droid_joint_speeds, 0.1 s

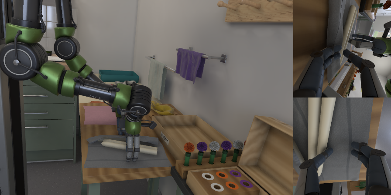R joints 6 -14 93 40 -86 79, 358 -181 20, 0 0 -100, 0 -100 0, 44, tips 0 -32 146, 12 30 146, -12 30 147. L joints -8 -2 54 102 -89 51, 352 -44 45, 0 -86 -52, 0 -52 86, 3, tips 0 11 146, 12 -10 147, -12 -10 146. Torso joints 754. Camera 199 -919 455, 25 93 -28, 97 -23 10

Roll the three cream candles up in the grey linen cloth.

[0.08, 0.02, -0.01, -0.01, -0.05, -0.06, 0.64, 0.000, 0.000, 0.000, 0.000, 0.000, 0.000, 0.000, 0.000, 0.000, 0.00, 0.00, 0.00, 0.00, 0.00, 0.00, 0.97, 0.000, 0.000, 0.000, 0.000, 0.000, 0.000, 0.000, 0.000, 0.000, 0.000]
